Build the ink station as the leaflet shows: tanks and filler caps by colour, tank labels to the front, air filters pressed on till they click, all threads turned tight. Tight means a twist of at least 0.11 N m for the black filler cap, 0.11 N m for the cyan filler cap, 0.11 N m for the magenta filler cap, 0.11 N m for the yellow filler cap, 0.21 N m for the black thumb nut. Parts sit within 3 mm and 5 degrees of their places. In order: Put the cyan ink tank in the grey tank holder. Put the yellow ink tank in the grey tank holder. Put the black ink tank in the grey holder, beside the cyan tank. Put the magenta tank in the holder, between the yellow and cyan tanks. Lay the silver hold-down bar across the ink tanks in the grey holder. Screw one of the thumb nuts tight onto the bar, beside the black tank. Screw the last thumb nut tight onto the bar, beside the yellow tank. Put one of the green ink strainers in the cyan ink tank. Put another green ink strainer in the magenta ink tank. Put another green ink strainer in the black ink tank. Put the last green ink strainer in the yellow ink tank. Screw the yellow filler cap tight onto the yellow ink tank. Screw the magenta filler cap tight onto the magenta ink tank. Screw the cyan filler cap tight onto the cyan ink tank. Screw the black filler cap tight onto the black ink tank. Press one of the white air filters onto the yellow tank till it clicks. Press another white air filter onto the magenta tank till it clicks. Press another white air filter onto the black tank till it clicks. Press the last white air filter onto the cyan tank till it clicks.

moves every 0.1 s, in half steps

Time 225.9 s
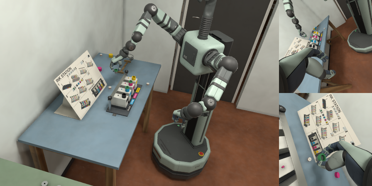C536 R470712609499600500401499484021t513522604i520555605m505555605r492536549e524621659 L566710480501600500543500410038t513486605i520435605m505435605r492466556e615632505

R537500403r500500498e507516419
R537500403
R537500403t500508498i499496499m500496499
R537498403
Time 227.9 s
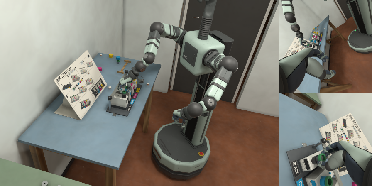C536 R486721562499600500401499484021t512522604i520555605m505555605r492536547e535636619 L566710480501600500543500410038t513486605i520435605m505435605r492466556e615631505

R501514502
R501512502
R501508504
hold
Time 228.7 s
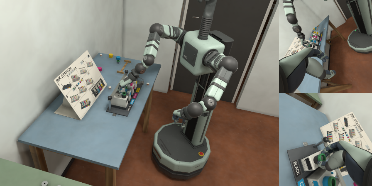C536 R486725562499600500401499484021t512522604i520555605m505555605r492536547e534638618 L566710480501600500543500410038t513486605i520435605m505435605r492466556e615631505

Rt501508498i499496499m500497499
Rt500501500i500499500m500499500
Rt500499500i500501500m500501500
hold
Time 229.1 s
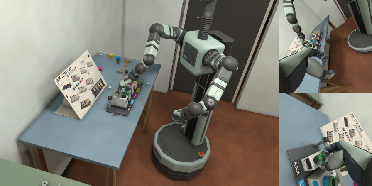C536 R486725562499600500401499484023t512520605i520556606m505555605r492536547e534638618 L566710480501600500543500410038t513486605i520435605m505435605r492466556e615631505

Rt500499500i500501500m500502500
Ri500502500
Rt500496500i500504500m500504500
Rt500495500i500506500m500506500r500499503
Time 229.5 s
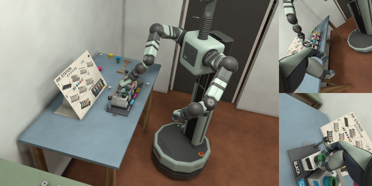C536 R486725562499600500401499484028t512518605i520559606m505559605r492536547e534638618 L566710480501600500543500410038t513486605i520435605m505435605r492466556e615631505

R499496504t500496500r500498505
Rr500498507
hold
Rr500500504
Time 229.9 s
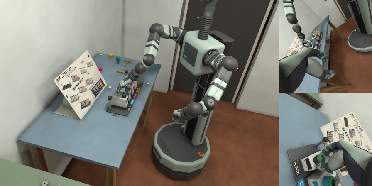C536 R486725562499600500401499484035t512515604i520563606m505563605r492534553e534638618 L566710480501600500543500410038t513486605i520435605m505435605r492466556e615631505

R501498504
hold
R500492506
R501484508
R499470520t501497500i500503500m500504500
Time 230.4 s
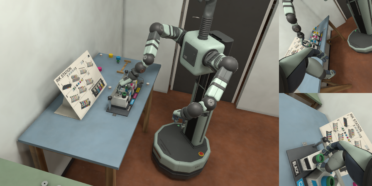C536 R486723562499600500401499484035t512515604i520563606m505563605r492534555e534637619 L566710480501600500543500410038t513486605i520435605m505435605r492466556e615631505

R495454540i500504500
R494448564
R489456587
R486470603
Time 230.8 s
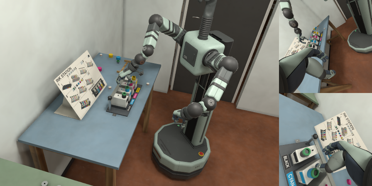C536 R484714575499600500401499484042t513512604i520566606m505567605r492534555e532626631 L566710480501600500543500410038t513486605i520435605m505435605r492466556e615631505

R485486610e473470589
R487496609
R487500609
R487500609
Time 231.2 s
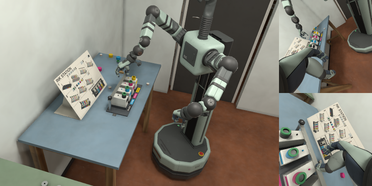C536 R481712599499600500401499484042t513512604i520567606m505567605r492534555e527620651 L566710480501600500543500410038t513486605i520435605m505435605r492466556e615632505

R487498609
R485498612
R485500610
R485500610
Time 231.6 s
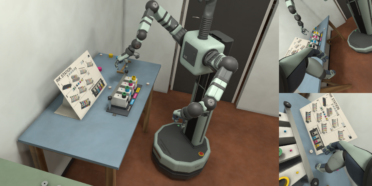C536 R478712620499600500401499484042t513512604i520567606m505567605r492534555e527618672 L566710480501600500543500410038t513486605i520435605m505435605r492466556e615632505

R485498610e513516606
R485498610
R485500610
R487500609
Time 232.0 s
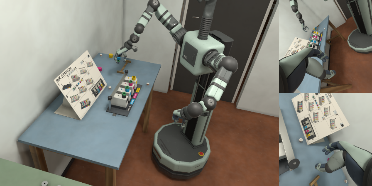C536 R474713647500600500401500484042t513512604i520567606m505567605r492534555e531622696 L566710480501600500543500410038t513486605i520435605m505435605r492466556e615632505

R487500609
R487498609
R487498609
R488502600500500500500e539526554
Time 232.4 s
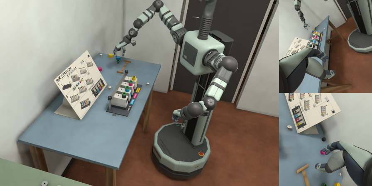C536 R471713671500600500401500483042t513512604i520567606m505567605r492534555e541629716 L566710481501600500543500410038t513486605i520435605m505435605r492466556e615632505

R489508587e524476502
R490510583e511448471
R488520585e499468475
R488540590e484496485
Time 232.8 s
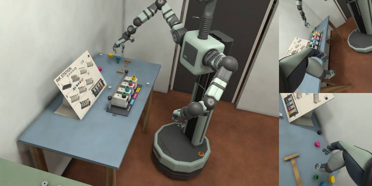C536 R468716690500600500401500483042t513512604i520567606m505567605r492534555e545624714 L566710480501600500543500410038t513486605i520435605m505435605r492466556e615632505

R489558593e470516488
R489568587e460532489
R493572573e458546496
R493566558e470554511
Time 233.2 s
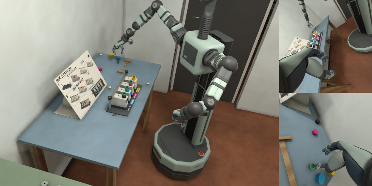C536 R466730709500600500401500483042t513512604i520567606m505567605r492534555e538630712 L565710481501600500543500410038t513486605i520435605m505435605r492466556e615632505

R498550535
R502530516
R502514506
hold
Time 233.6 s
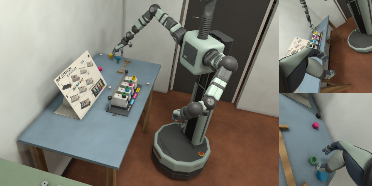C536 R465739714500600500401500483042t513512604i520567606m505567605r492534555e535637715 L566710481501600500543500410038t513486605i520435605m505435605r492466556e615632505

hold
hold
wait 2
R502498499
R503498497
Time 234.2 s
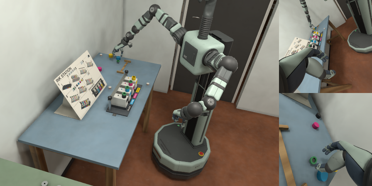C536 R465739714500600501401500483042t513512604i520567606m505567605r492534555e535637715 L566710481501600500543500410038t513486605i520435605m505435605r492466556e615632505

hold
hold
R502508499
R503518501
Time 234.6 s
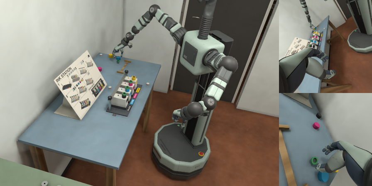C536 R465740714500600501401500483042t513512604i520567606m505567605r492534555e535637715 L566710481501600500543500410038t513486605i520435605m505435605r492466556e615632505

R503530501
R503540501t500503500i500498500m500499500
R503538501t500506500i500494500m500495500
R503530501t500509500i500491500m500492500
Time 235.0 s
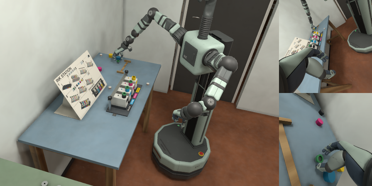C536 R465748714500600501401500483035t513516605i520563606m505564605r492534555e533644716 L565710481501600500543500410038t513486605i520435605m505435605r492466556e615632505

R503518501t500505500i500494500m500490500
R503510501t500504500i500494500m500495500
R502502499t500504500i500496500m500496500
Rt500501500i500499500m501500500
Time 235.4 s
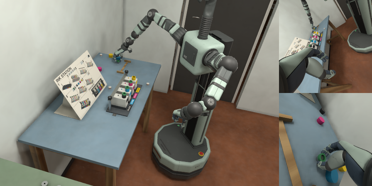C536 R466750714500600501401500483024t513521605i520557606m505557605r492534555e532646717 L566710481501600500543500410038t513486605i520435605m505435605r492466556e615632505

Rt500508498i499495499m500496499r500500499
Rt501516495i499491497m500492497r500500497
Rt502520493i499489496m499490496
Rt502517495i499490497
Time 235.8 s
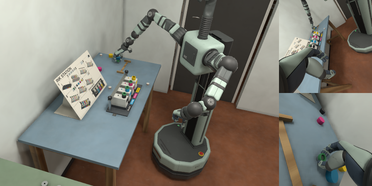C536 R466750714500600501401500483020t513523604i520556605m505555605r492534553e532646717 L565710481501600500543500410038t513486605i520435605m505435605r492466556e615632505

Rt502517495i498489497m500491497r500500498
Rr500500498
R502496499t502516495i498490497r500500498
R502490499t502514496i499492498m500493498r500500498
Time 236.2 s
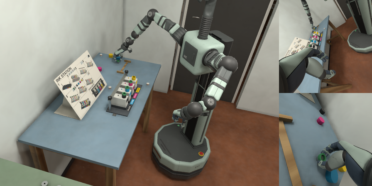C536 R465750714500600501401500483020t513523604i520555605m505555605r492534551e532646717 L566710481501600500543500410038t513486605i520435605m505435605r492466556e615632505

R503478501t501512497i499493498m500494498r500500498
R504458499t501511497m500495498r500500498
R504440494t501510498i499494499r500501498
R510424479t501509498m500496499
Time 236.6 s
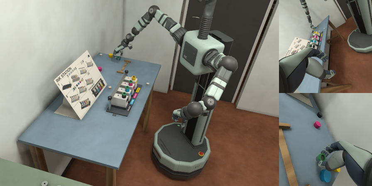C536 R466740713500600501401500483021t513522604i520555605m505555605r492534548e534639715 L565710481501600500543499410038t513486605i520435605m505435605r492466556e615632505

R517414464i499495499
R523416447t501508498r500501499e514418450
R527424435t501507499i499496499m500497499e504416424
R530434425t501506499r500501500e502422408
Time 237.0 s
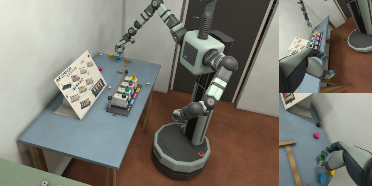C536 R470722700499600501401499483021t513521604i520555606m505555605r492536547e537621704 L566710481501600500543499410038t513486605i520435605m505435605r492466556e615632505

R532440418i500497499r500500501e512432417
R534452413t501505499m500498499
R537466410r500499502
R539482407
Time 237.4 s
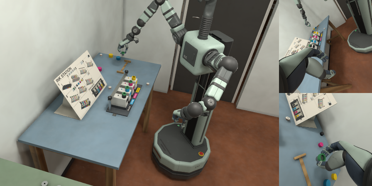C536 R477713683499600500401499483022t513521605i520555605m505555605r492535548e542608688 L566710480501600500543500410038t513486605i520435605m505435605r492466556e615632505

R539494407t501507498
R538500405t501508498i499496499m500497499
R537500403t501509498r500501499
R537500403t501511497i499494498m499495498r500501498
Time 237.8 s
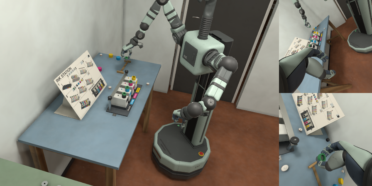C536 R485712658499600500401499483021t513522604i520556605m506555605r492535549e543603673 L565710480501600500543500410038t513486605i520435605m505435605r492466556e615632505

R538498405t501512497
R540498405i499493498m500494498
R540500405t501513496m500494498
R538500405t501515496i499492498m500493498
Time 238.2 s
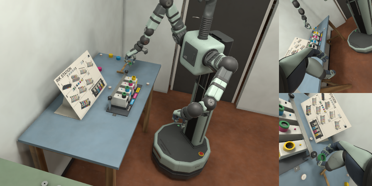C536 R493712639499600500401499483020t513522604i520555605m505555605r492536547e548601653 L566710480501600500543500410038t513486605i520435605m505435605r492466556e615632505

R537504408e528508424
R532514418t501514497e518516432
R527524433e504522445
R520524455t501512497i498493498m500494498e486520469
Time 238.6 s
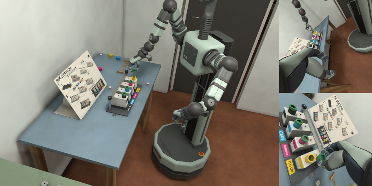C536 R500716618499600500401499483020t513522604i521555605m505555605r492536547e552604637 L566711480501600500543500410038t513486605i520435605m505435605r492466556e615632505

R512518474t501510498i499494499m500496499e485516482
R505510490t501508498i499495499
Rt501507498i499496499m500497499
Rt501505499i499497499m500498499
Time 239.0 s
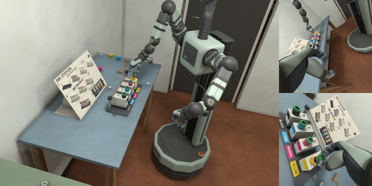C536 R501718616499600499401499483021t513522604i520555606m505555605r492536547e550606635 L566710480501600500543500410038t513486605i520435605m505435605r492466556e615631505

Rt500504499r500500501
Rt500505499r500499502
Rt500508498i499496499m500497499
R499500504t501510498i499495499m500496499r499500500
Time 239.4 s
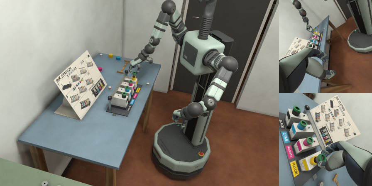C536 R501718616499600499401499483021t513521604i520555605m505555605r492535549e550606635 L566710480501600500543500410038t513486605i520435605m505435605r492466556e615632505

Rt501511498r500501499
R499500504m500495498r500501498
Rt501510498
Rt501508498m500496498
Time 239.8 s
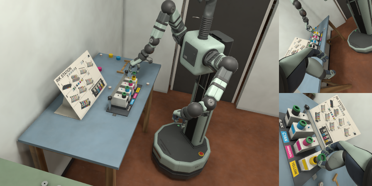C536 R501718616499600499401499483021t513522605i520556606m505555605r492536547e550606635 L566710480501600500543500410038t513486605i520435605m505435605r492466556e615632505

Rt501506498i500496499m500497499
Rt500505499m500498499r500500501
R501504504
R501510504t500509498i499496499m500496499
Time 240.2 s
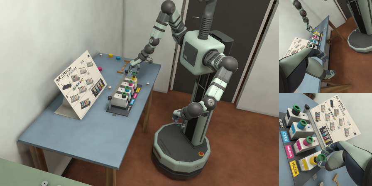C536 R501719616499600499401499483022t513521605i520555605m505555605r492536548e550607635 L566710480501600500543500410038t513486605i520435605m505435605r492466556e615632505

R501516504t501510498i499495499
R501520502r500500499
R501520502
R501518504t501508498
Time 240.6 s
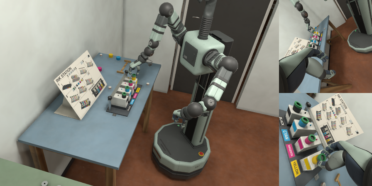C536 R501723616499600499401499483021t513522604i520555606m505555605r492536547e547610633 L566710480501600500543500410038t513486605i520435605m505435605r492466556e615632505

R501514504t501507499i499496499e483512500
R501508504t501506499m500497499r500500501e482510509
R501504504e484506510
Rt501505499i500497499m500498499r500499502e488504507
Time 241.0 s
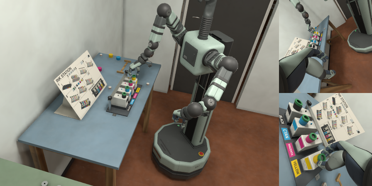C536 R500725616499600499401499483021t513521605i520555606m505555605r492536548e544611634 L566710480501600500543500410038t513486605i520435605m505435605r492466556e615632505

R503500501t500505499r500499502
Rr500499502
hold
Rt501507498m500497499
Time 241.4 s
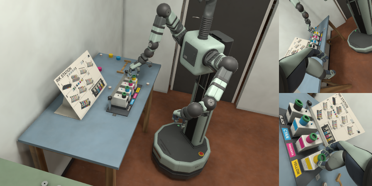C536 R501725616499600499401499483022t513521605i520555605m505555605r492535550e543611634 L566710480501600500543500410038t513486605i520435605m505435605r492466556e615632505

Rt500503500i500498500m500498500
Rt500499500i499500500m500499500
Ri500501500m500501500
Rt500499500
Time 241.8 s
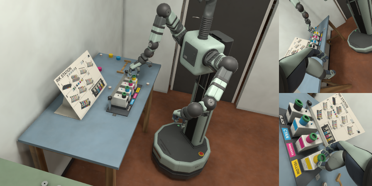C536 R501725616499600499401499483024t513519605i520556606m505556605r492535550e543611634 L566710480501600500543500410038t513486605i520435605m505435605r492466556e615632505

R501498502i500501500m500502500
Rt500499500i500502500m500502500
Rt500496500i500505500m500505500
R501498504i500506500m500506500r500499502
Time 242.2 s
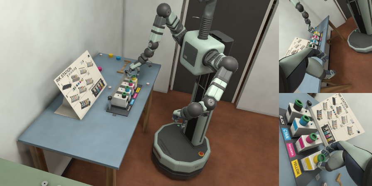C536 R501725616499600499401499483027t513518605i520558606m505558605r492535550e543611634 L566710480501600500543500410038t513486605i520435605m505435605r492466556e615632505

R500492506r500499504
R499486509500502500500
R493476522r500500503
R486468537500502500500t500501500i500499500
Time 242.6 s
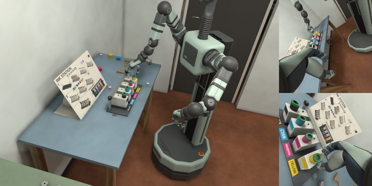C536 R499721619499600500401499484035t513516605i520563606m505563605r492534554e544609637 L566711480501600500543500410038t513486605i520435605m505435605r492466556e615631505

R477476559500504500500t500497500i500503500m500503500
R467488580500504500500t500494500i500506500m500506500r500500501
R461494591500504500500t500491500i500509500m500509500
R457498599500506500500
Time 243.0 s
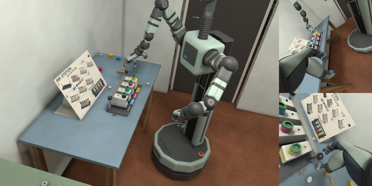C536 R493718634499600500401499487045t513511605i520568606m505568605r492534555e540606653 L566710480501600500543500410038t513486605i520435605m505435605r492466556e615632505

R457500599500506500500
R461498597500506500500
R461498597500506500500
R459500598500506500500
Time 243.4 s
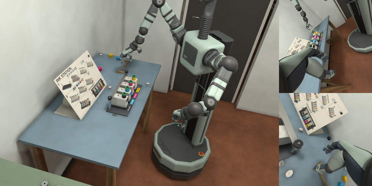C536 R483719658500600500400500492052t513507605i520572606m505572605r492534556e537607672 L566710480501600500543500410038t513486605i520435605m505435605r492466556e615632505

R457500599500506500500
R459500598500506500500
R459498598500506500500
R459498598501506502500
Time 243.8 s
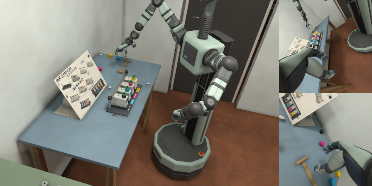C536 R473719680500600500400500497053t513507605i520572606m505572605r492534556e537611687 L566710481501600500543500410038t513486605i520435605m505435605r492466556e615632505

R460498595501506502500
R460498595500506500500
R458498596498506501500
R459500598500506500500
